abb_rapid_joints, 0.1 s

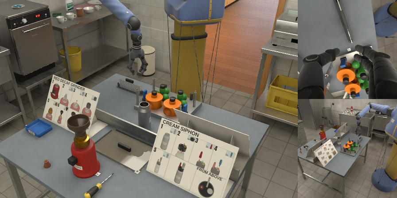R joints 85 87 -108 121 -70 -12 11, 467 -580 206, -1 0 -100, -35 94 0, 42, tips 0 -33 177, 15 31 178, -15 31 178. Torso joints 930. Base. Camera 2363 -853 1192, -83 15 -54, 19 98 -1
MoveAbsJ [85.1,86.9,-108.4,120.8,-70.2,-12.0,11.2], vmax, fine, tool0;
g_MoveTo 42.2;
Set_thumb [0.0,-33.4,176.5];
Set_index [15.2,31.3,178.1];
Set_middle [-15.2,31.2,178.0];
Set_torso [929.6];
Set_base [0.0,0.0,0.0];

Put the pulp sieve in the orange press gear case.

MoveAbsJ [82.0,92.0,-109.3,121.4,-66.5,-13.8,-6.6], vmax, fine, tool0;
g_MoveTo 42.1;
Set_thumb [0.0,-34.1,176.5];
Set_index [15.2,32.3,178.2];
Set_middle [-15.2,30.7,178.2];
Set_base [-0.1,0.0,0.0];
